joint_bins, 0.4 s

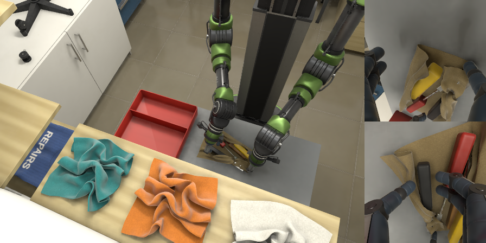R joints -22 -4 93 -27 -58 -135, 478 -107 47, 0 0 -100, -97 26 0, 29, tips 0 -23 146, 12 23 146, -12 23 147. L joints -18 5 84 0 -69 -161, 455 72 41, -37 -10 -92, 93 -4 -37, 117, tips 0 68 146, 12 -67 147, -12 -67 147. Torso joints 751. Base. Camera 951 33 1183, -42 -24 -88, -38 92 -8

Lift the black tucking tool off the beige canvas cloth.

128 129 118 125 136 133 58 128 128 128 128 128 128 128 128 128 128 128 128 128 128 128 240 128 128 128 128 128 128 128 128 128 128 128 128 128
